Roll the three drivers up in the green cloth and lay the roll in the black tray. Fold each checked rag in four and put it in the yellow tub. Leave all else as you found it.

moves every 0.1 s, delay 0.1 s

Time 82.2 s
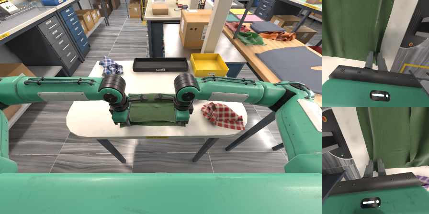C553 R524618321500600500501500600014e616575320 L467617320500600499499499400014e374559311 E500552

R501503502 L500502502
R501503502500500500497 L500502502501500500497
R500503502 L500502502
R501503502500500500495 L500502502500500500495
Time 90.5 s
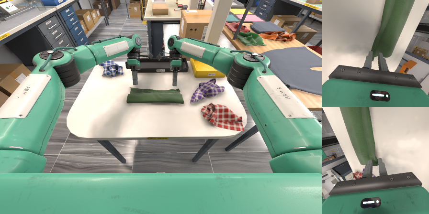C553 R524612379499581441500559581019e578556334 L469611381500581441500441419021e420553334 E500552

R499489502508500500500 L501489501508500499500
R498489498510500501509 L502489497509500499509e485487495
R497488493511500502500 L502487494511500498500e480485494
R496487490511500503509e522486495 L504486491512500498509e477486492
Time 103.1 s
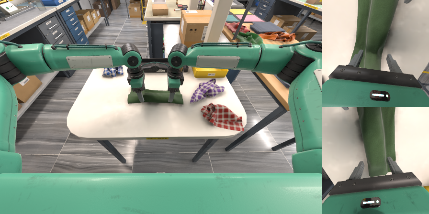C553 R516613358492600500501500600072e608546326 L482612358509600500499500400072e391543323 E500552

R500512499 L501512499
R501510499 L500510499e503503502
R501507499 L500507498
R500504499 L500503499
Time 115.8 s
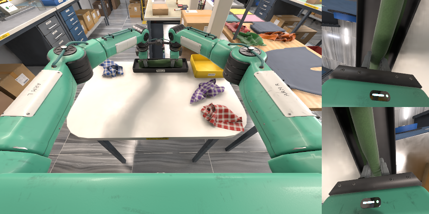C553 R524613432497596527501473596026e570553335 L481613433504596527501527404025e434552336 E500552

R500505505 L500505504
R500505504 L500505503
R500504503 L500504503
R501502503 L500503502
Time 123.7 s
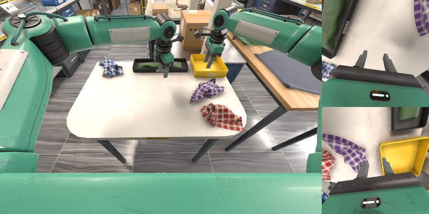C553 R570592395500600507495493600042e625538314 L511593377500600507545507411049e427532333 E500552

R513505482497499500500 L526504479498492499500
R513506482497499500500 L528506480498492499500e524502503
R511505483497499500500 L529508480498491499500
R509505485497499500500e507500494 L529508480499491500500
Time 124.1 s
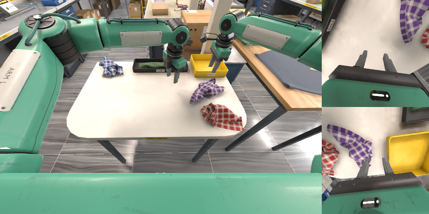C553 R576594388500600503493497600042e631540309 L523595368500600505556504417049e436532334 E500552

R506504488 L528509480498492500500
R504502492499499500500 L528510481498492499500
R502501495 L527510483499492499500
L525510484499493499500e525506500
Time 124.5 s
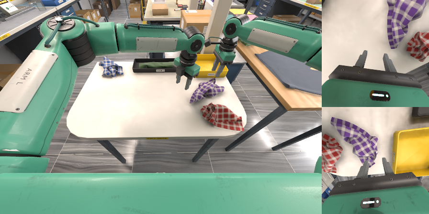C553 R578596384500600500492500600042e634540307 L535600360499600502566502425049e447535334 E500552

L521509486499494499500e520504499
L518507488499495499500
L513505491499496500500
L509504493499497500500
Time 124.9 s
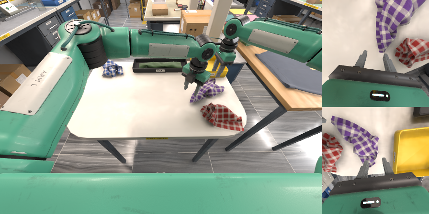C553 R578596384500600500492500600042e634540307 L544604355500600500572500431049e454536334 E500552

L505502497
hold
hold
hold
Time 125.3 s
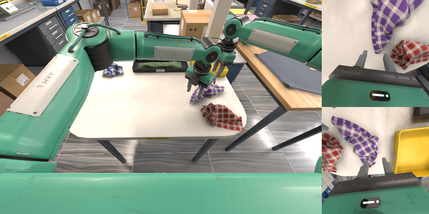C553 R578596384500600500492500600042e633540307 L546605354499600500574500432049e456537334 E500552

hold
hold
R498499499 L498499499
hold
L498499499
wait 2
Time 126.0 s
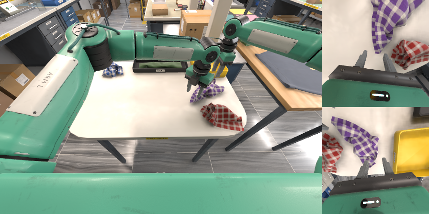C553 R578596384500600500492500600042e633540307 L546605354500600500574500432049e455537334 E500552

R499501499500500500497 L499501499
R499504499500500500495 L499505498500500500497
R499509499 L499510498
R500513499 L500514498
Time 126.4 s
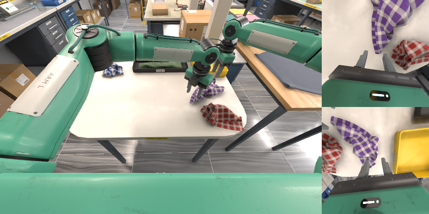C553 R578599384500600500492500600037e633541308 L546607354499600500574500432046e455538334 E500552

R500515499 L500518497
R500515499500500499496 L499518497501500499497
R500515499 L498517498e502507501
R499514500500500500500 L499515498500500500500e502507500
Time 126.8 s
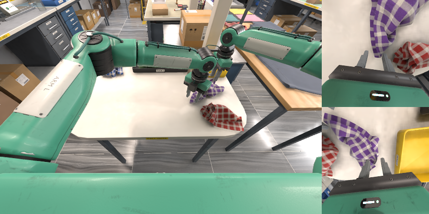C553 R578606384500600500492500600033e633544308 L546615353500600500574500432043e456542334 E500552

R499510499 L500512497
R500507499 L500508498
L499503499
R499499499500500500497
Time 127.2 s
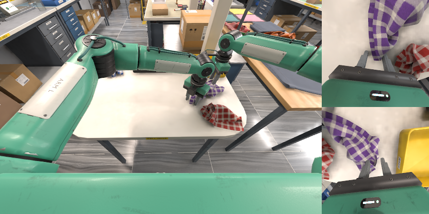C553 R578610384500600500492500600033e633546308 L546619353500600500574500432043e456544335 E500552

hold
hold
hold
hold
R499499499500500500496 L499500499500500500497
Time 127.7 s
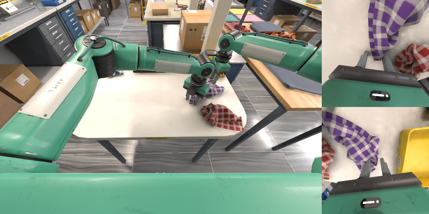C553 R578609384500600500492500600030e633545308 L546619353500600500574500432043e456544335 E500552

R499499499500500500492 L499500499500500500495
L499501499
R499499499501500500495 L498501499500500500492
hold
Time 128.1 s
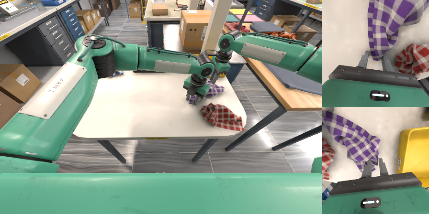C553 R578609384500600500492500600017e634546308 L546619353500600500574500432030e456544335 E500552

hold
L499501499
R499499499500500500495 L499501499501500500490
L499501499501500500490
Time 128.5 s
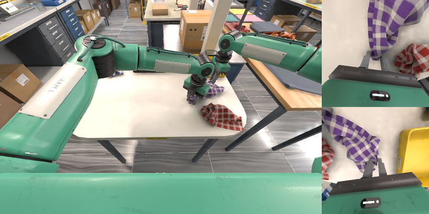C553 R578610384500600500492500600012e634546308 L546619353500600500574500432020e456544335 E500552

hold
R499499500500500499497 L498501500500500500493
hold
R499499499
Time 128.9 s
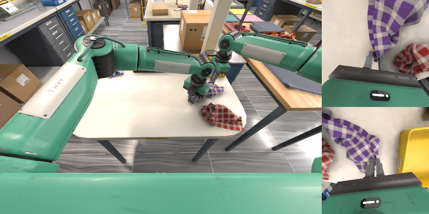C553 R578610384500600500492500600007e633546308 L546619353500600500574500433014e456544335 E500552

hold
R499499499500500500497 L498501500500500500494
hold
R499499499500500500505
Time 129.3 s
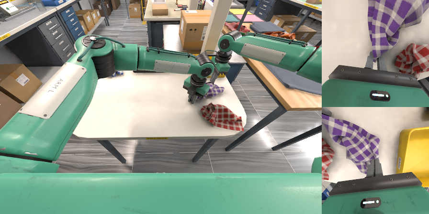C553 R578610384500600500492500600003e633546308 L546619353500600499574499433012e456545335 E500552

L499501500501500501494
R499499499500500500495 L499501500501500501494
L499501499500500500495
L499501499500500499495
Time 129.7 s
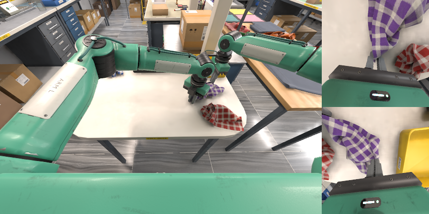C553 R578610384500600500492500600002e633546308 L546619353500600500574500433010e456544335 E500552

L499501499500500500495
hold
hold
hold
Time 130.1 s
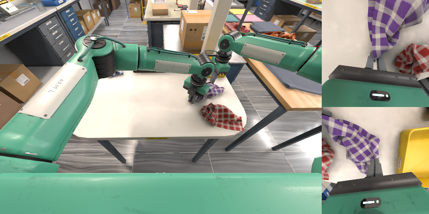C553 R578610384500600500492500600002e634546308 L546619353500600500574500433010e456545335 E500552

R499498499 L499499499
R499495499 L498497499
R499492498 L497492499
R498489497500499500500 L497487499500501500500
R498488497500498500500 L497485499500502500500
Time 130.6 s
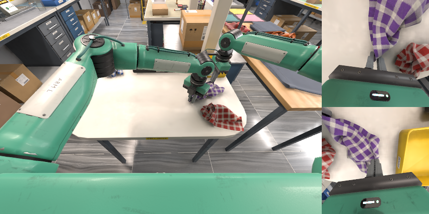C553 R578607383500600500491500600002e634545308 L545616353500600500573500432010e455543335 E500552

R498487497 L496484499
R498487496500499500500 L496483500500502500500
R497486496500498500500e498493501 L496483500
R496486496e498493500 L493483500500502499500e493491500
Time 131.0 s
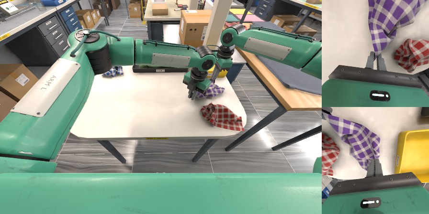C553 R577602382500600500489500599002e634542307 L544610353499600500572500430010e454540334 E500552

R494485495500499501500e499495500 L490482500501504499500e489488499
R492485494500499502500e500495499 L486481501501505498500
R490483493500499503500e500495499 L483480500500506498500
R488482492500499503500 L478477502500508497500
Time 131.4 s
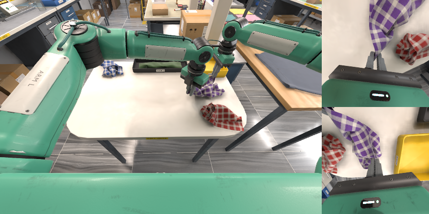C553 R575596380497600500487499599002e634540306 L539602353502600500567499425010e447535334 E500552

R487482491500499503500 L476476502501509497500
R486482491500499503500 L474476502501509497500
R485482490500499503500 L474476502501510497500
R485482490500499503500 L473477503500510497500
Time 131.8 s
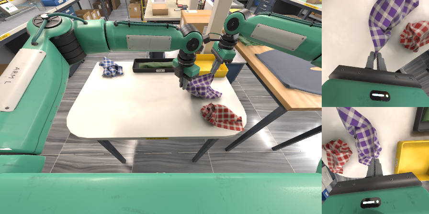C553 R569588377493600500486499599002e635538306 L529592355507600501555497417010e433531334 E500552

R486483491500499503500 L474478503500510497500
R486485491500498503500 L475480502501509497500
R487486492500498503500 L477481502501508498500e477496495
R489487493 L480484502500507498500e481495495
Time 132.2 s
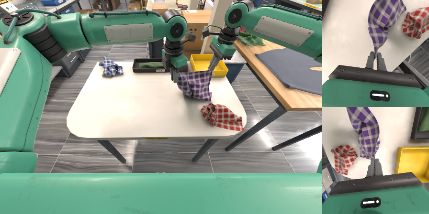C553 R564582374488599500484498599002e635536306 L519584357511599500543495410010e422530332 E500552

R491489494500500502500 L483486501500506498500
R493492495 L487490500501504499500
R495495497500499501500 L492494500501503499500
L496497500
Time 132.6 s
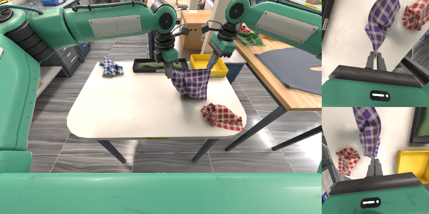C553 R561579372486599500484497599002e634535306 L513580357514599500537495407010e416529330 E500552

hold
hold
R499499498
hold
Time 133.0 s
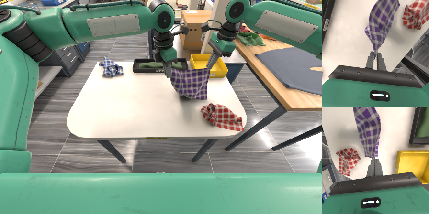C553 R561579372486599500483498599002e634535306 L513579357514599500537495407010e416529330 E500552

hold
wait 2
R497497498500501500500 L497498498
R495495495 L494496497501501500500
R492492491501501501500 L490493495501503500500
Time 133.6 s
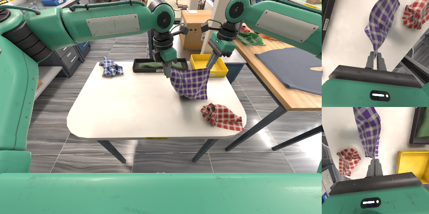C553 R560578371486599500484498599002e634535306 L512579357514599501536495407010e415528329 E500552

R489490488501502501500 L487490493502504500500
R486487486501502501500 L483487492502504499500
R483485484501502501500e498491499 L481485491503505499500
R481482481502503502500 L478484490503506499500
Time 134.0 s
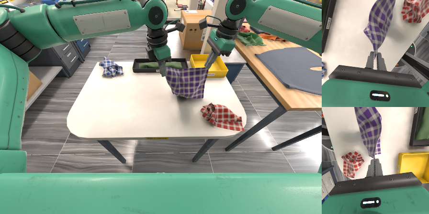C553 R554573366484599502487495599002e634532305 L506574354515599503530498405010e408527327 E500552

R480481479502504502500 L476483489504506499500
R479480478502504502500 L474482488504506499500e475494487
R478480478502504502500 L474482488504507500500e475493486
R478479478502504503500 L474481488503507500500e475495485
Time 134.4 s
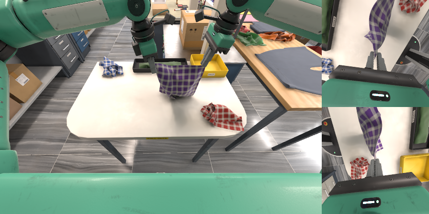C553 R546565357482598507493492599002e634528304 L495567350517598507521504402010e396524321 E500552

R478480477502503503500 L474482487503507499500
R479480478502503502500 L475482488504507499500
R479481479501504502500 L476482489504506500500
R481483481501504502500 L478484489503506500500
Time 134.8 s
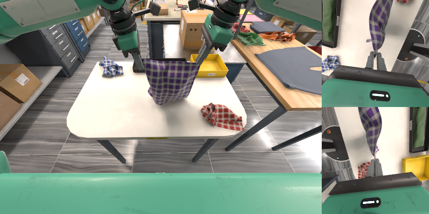C553 R536556348478597511500489599002e632523305 L483558345519598511510510401010e386523315 E500552

R484484482501503502500 L480485490503506500500
R486486485501502502500e495489500 L483487492503505499500
R489488488502502502500 L486489493502503499500
R492492491 L490493495501502500500
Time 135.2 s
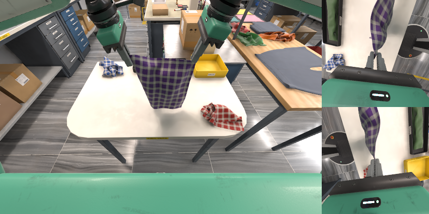C553 R531551343476596514503487599002e630518304 L477554342521597513504513401010e379524309 E500552

R495495494 L494496496
L498497498
hold
R500499498500501500500
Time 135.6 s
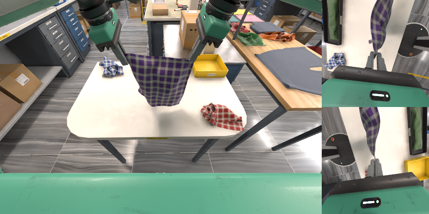C553 R529550341476596514504487599002e629517305 L475553342520597513503513401010e378523308 E500552

L500500498501501500500
hold
L500499499500500500500
hold
